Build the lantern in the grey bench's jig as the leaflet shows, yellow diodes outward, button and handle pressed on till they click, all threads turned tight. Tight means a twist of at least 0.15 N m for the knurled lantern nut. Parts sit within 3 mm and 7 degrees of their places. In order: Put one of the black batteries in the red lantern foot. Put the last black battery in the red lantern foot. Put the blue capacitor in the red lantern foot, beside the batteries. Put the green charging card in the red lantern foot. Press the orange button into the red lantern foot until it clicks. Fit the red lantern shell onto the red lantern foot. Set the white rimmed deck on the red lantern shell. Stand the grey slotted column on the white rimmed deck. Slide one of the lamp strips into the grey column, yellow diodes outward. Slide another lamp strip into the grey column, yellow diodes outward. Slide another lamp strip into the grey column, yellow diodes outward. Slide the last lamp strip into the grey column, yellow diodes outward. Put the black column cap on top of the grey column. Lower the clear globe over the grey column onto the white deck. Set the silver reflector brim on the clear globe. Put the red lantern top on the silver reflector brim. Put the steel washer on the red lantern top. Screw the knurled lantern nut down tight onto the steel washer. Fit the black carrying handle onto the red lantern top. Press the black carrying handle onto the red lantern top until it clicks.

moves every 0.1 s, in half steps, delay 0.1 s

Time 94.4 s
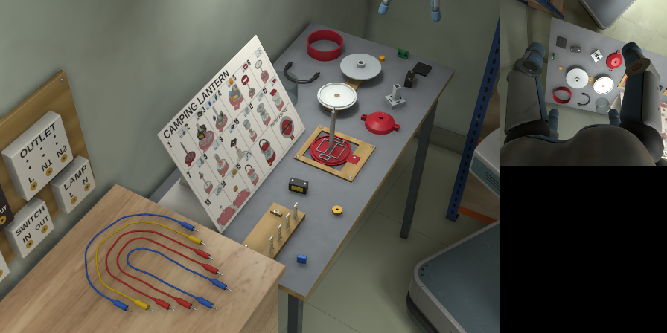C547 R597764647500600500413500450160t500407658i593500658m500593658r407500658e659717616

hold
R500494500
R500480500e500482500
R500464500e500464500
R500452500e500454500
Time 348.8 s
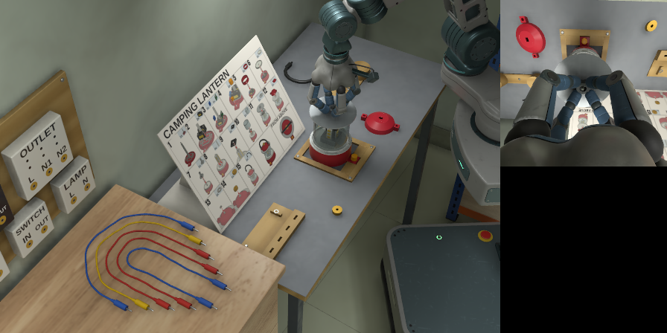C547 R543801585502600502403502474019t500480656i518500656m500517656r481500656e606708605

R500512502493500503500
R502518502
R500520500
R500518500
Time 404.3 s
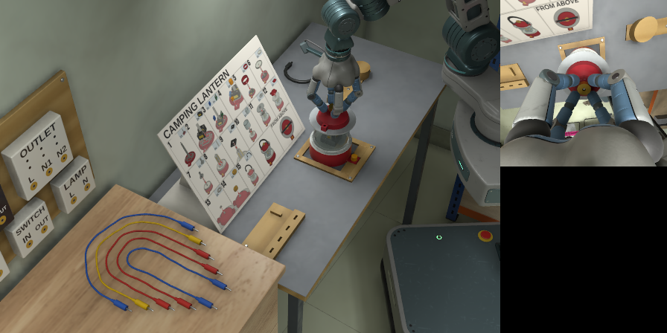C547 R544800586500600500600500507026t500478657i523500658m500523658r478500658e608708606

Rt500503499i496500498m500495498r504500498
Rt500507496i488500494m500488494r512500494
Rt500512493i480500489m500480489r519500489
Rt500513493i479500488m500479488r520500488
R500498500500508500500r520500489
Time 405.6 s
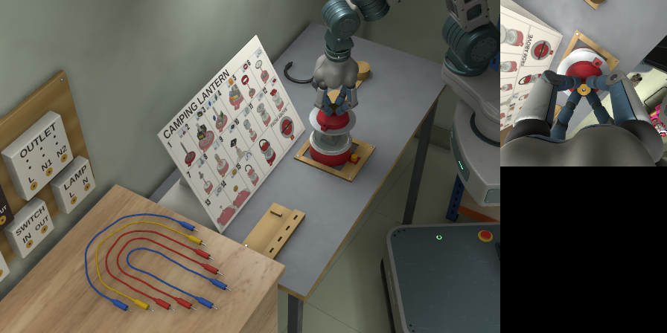C547 R544801586500600500564500423018t500482656i519500656m500519656r482500656e608708606

R500498500500608500500
R500498500498608500500
R500498498498608500500
R500498498500608500500
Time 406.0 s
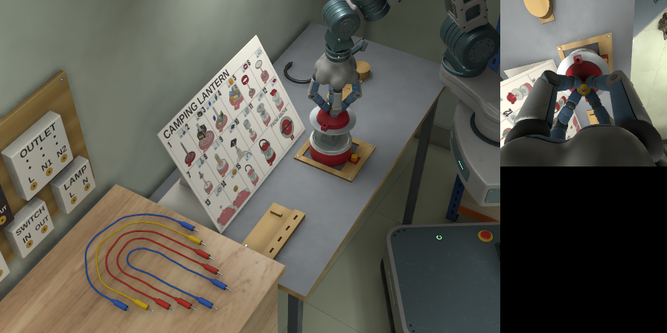C547 R544801586500600500491500400018t500482656i519500656m500519656r482500656e608708606

R500500500500610500500e500504502
R500500500500610500500
R500498500498608500500
R500498498498608500500
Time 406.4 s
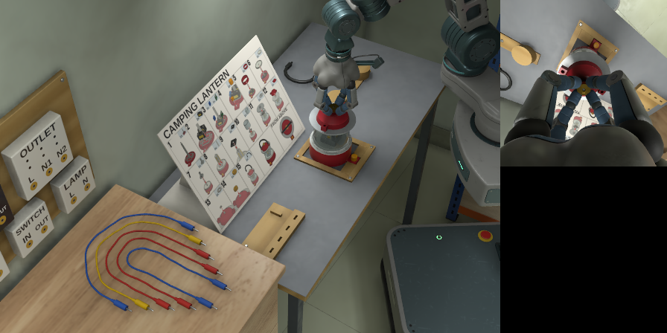C547 R544801586500600500423500437018t500482656i519500656m500519656r482500656e608708606

R500498498498608500500
R500498500500608500500
R500498500500608498500
R500500500498610500500
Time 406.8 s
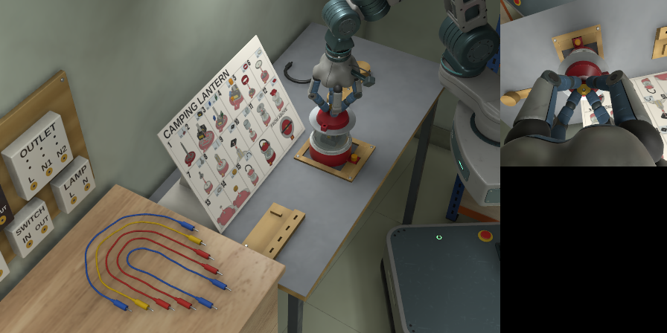C547 R544801586500600500400500510018t500482656i519500656m500519656r482500656e608707606

R500498500498610500500
R500498500500608500500
R500498500500608500500e500504502
R500498500500608500500
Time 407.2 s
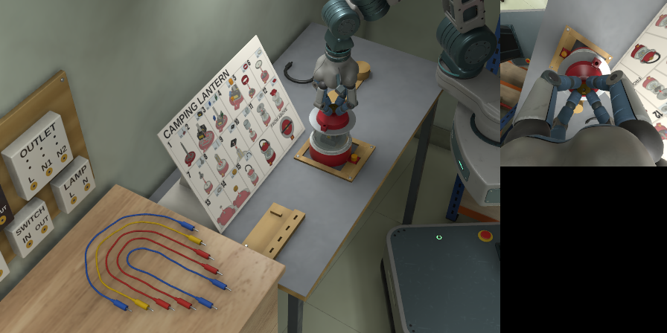C547 R544801586500600500437500578018t500482656i519500656m500519656r482500656e607707605

R500498500498608500500
R500498498498610500500
R500498498500610500500
R500498502500608500500
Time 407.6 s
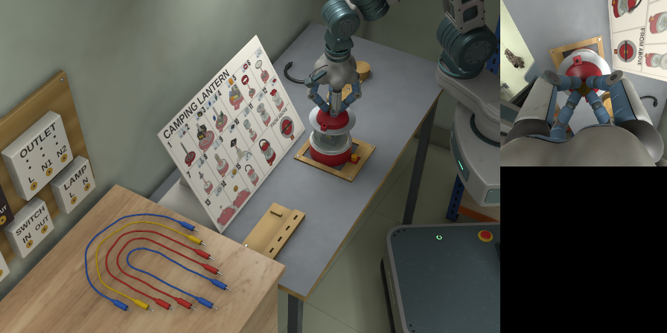C547 R544801585500600500511500599018t500482656i519500656m500519656r482500656e608707605

R500498500500608500500
R500498500500594500500
R500498500500568500500
R500498500500538500500
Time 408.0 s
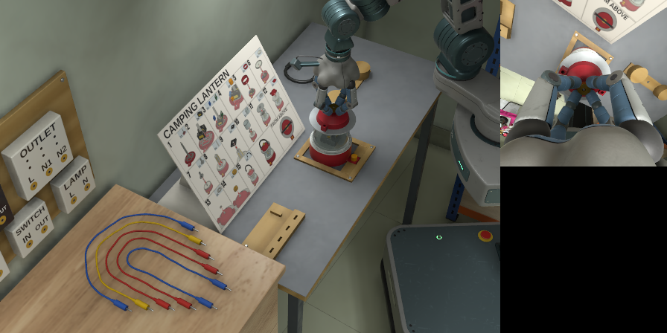C547 R544801586500600500576500565018t500482656i519500656m500519656r482500656e607706605

R500498500500516500500
Rt500512494i479500488m500479488r520500489
Ri480500489m500480489r519500490
Rt500509496i484499492m500483491r515499492
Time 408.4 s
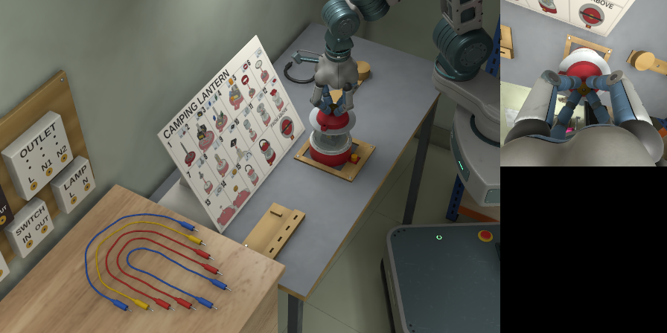C547 R544801586500600500586500551018t500482656i519500656m500519656r482500656e607706604

hold
hold
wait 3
R500496500500484500500t500505498i491500496m500491496r508500496
R500496500500464500500t500501500i500500499m500501500r501500500
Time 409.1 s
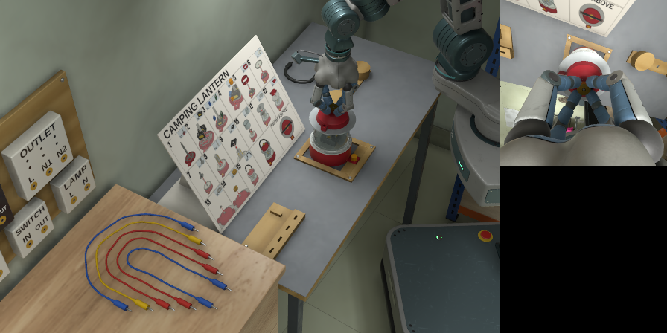C547 R544801586500600500585500552019t500481656i519500656m500519656r482500656e607706604

R500496500500432500500t500498500i502500500m500502500r498500500
R500498500500406500500t500496500i504500500m500504500r496500500
R500498500500394500500e501506508
R500500500500392500500
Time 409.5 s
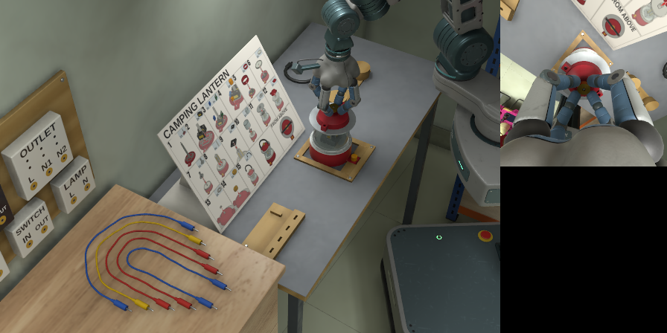C547 R544800586500600500547500588025t500478656i522500657m500523657r478500657e608706605

R500500500500392500500t500499500m500501500r498500500
R500500498500392500500t500498500i502500500m500502500r498500500
R500500500500392500500t500498501r497500501
R500500502500392502500t500498501i502500501
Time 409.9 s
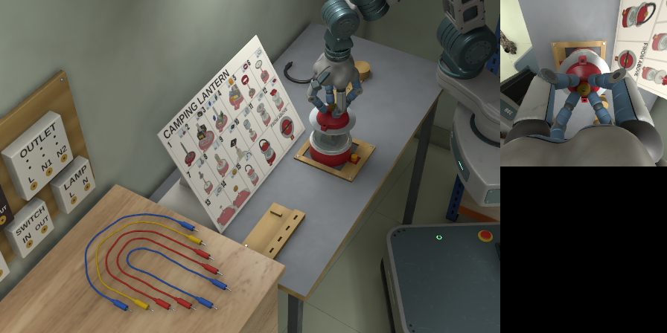C547 R544800585500600500470500596030t500476656i524500657m500524657r476500657e607707605

R500500500500392500500t500498501m500502501
R500500498500390500500
R500500500500390500500
R500500500500392500500
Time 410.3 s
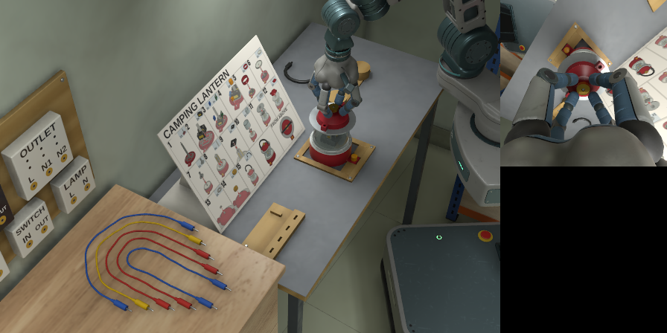C547 R544800586500600500411500546033t500474657i526500658m500526658r474500657e608707606

R500500500502392500500
R500500500502392500500
R500500500500392500500
R500500500500392500500
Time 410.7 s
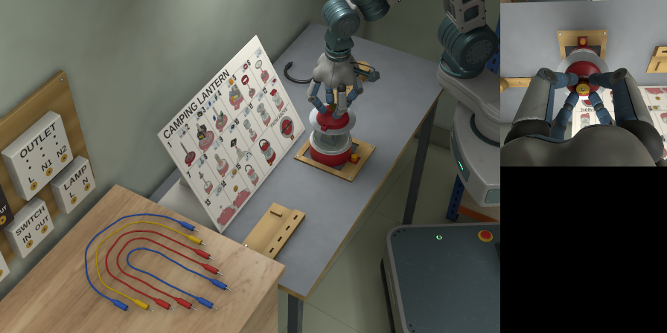C547 R544800586500600500405500469034t500474657i526500658m500527658r474500657e608707606

R500500500500392500500
R500500500500392500500
R500500500500392500500
R500500500502392502500
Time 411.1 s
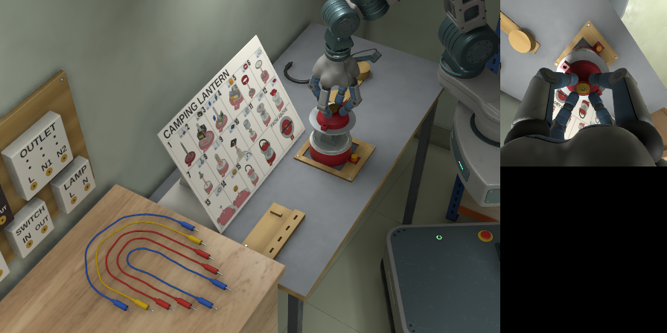C547 R544800586500600499454500411034t500474657i526500658m500527658r474500657e608707606

R500500500502392502500e503506504
R502500500500392500500
R502498502500392500500
R500500500500390500500
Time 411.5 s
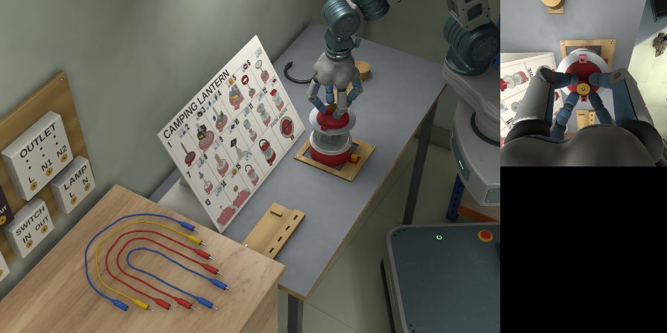C547 R544800586500600500531500405034t500474658i526500658m500527658r474500657e608708606

R500500498500390500500
R500500500500392500500
R500500500500392502500
R500500500500396502500
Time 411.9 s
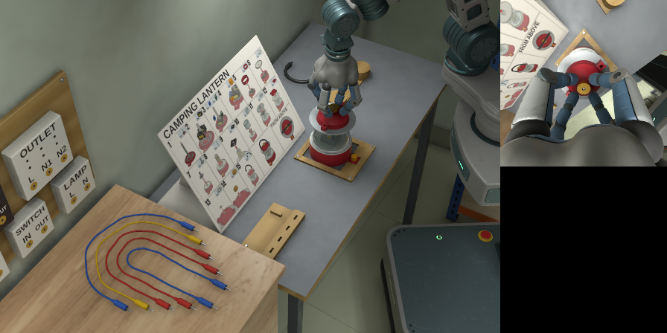C547 R544800586500600500589499455034t500474658i526500658m500527658r474500657e608708606

R500498500500420500500
R500498500500448500500
R500500500500474500500
hold
